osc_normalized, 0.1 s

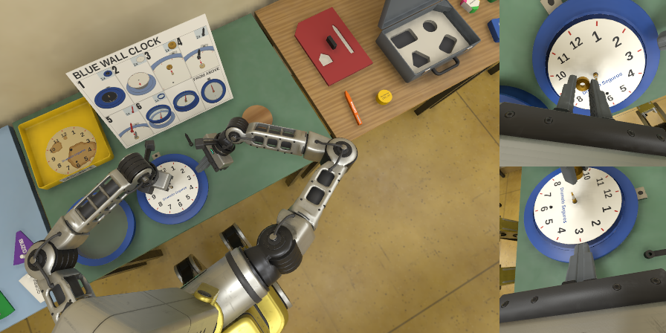R 385 -175 49, 6 71 -71, 100 -8 0, 0. L 409 -46 73, 1 1 -100, -78 -62 -1, 21. Base. Camera 114 -180 961, 19 -14 -97, -58 -81 0

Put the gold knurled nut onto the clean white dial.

[0.000, 0.000, 0.000, 0.000, 0.000, 0.000, 1.00, -0.022, -0.018, -0.021, 0.001, -0.002, 0.019, 1.00, 0.000, 0.000, 0.000]
